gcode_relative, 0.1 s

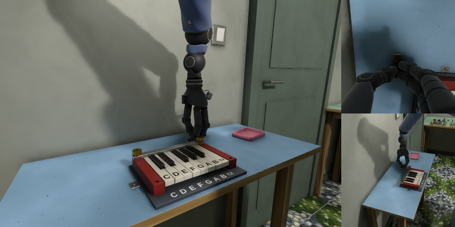R 314 -810 838, -1 0 -100, -16 99 0, 0, tips 0 -12 176, 15 10 178, -15 10 178. Base. Camera 608 -241 1047, -33 -92 -20, -94 34 -1

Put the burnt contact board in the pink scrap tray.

G91 G1 X-0.8 Y-0.1 Z12.4 A0.0 B0.0 C0.0 S0.6
